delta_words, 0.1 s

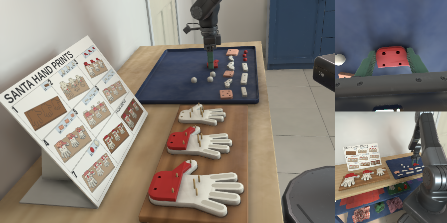R 128 476 1322, 0 100 -1, 7 1 100, 60. Base. Camera 497, -5 46 89, 99 10 0

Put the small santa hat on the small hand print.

R left 7 up 15 near 24 close 3 B500500500
